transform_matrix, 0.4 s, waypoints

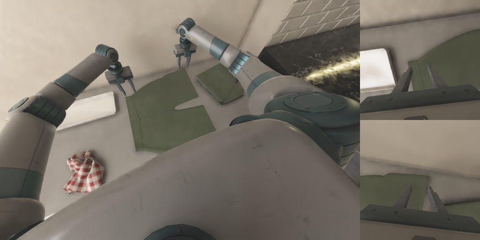R 725 -376 75, 14 -1 -99, -12 -99 0, 53. L 693 31 64, -1 0 -100, -12 -99 0, 53. Base. Head -28 65. Camera 111 -30 686, 37 -20 -91, -46 -89 0
right matrix: 0.983 -0.118 0.140 0.725 -0.117 -0.993 -0.014 -0.376 0.141 -0.003 -0.990 0.075; gripper: 0.053
left matrix: 0.993 -0.122 -0.006 0.693 -0.122 -0.993 0.000 0.031 -0.006 0.001 -1.000 0.064; gripper: 0.053
base: 0.000 0.000 0.000
head: -0.481 1.131

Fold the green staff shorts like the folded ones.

right matrix: 0.975 -0.140 0.170 0.753 -0.138 -0.990 -0.024 -0.376 0.172 0.000 -0.985 0.040
left matrix: 0.990 -0.140 -0.003 0.697 -0.140 -0.990 -0.002 0.040 -0.003 0.002 -1.000 0.038
base: 0.000 0.000 -0.001
